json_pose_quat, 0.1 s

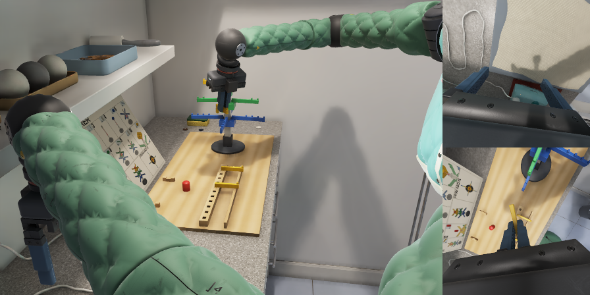R 656 -423 252, 15 -22 -96, -82 -57 0, 7. L 808 303 244, 0 0 -100, 0 100 0, 110. Base. Camera 488 787 642, 13 -91 -40, -99 -14 -2
{"right": {"position": [0.656, -0.423, 0.252], "rotation": [0.064, 0.877, -0.461, 0.122], "gripper": 0.007}, "left": {"position": [0.808, 0.303, 0.244], "rotation": [0.001, 0.000, -1.000, -0.001], "gripper": 0.110}, "base": [0.000, 0.000, 0.000]}

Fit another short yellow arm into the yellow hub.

{"right": {"position": [0.663, -0.471, 0.285], "rotation": [0.078, 0.821, -0.554, 0.112], "gripper": 0.000}}
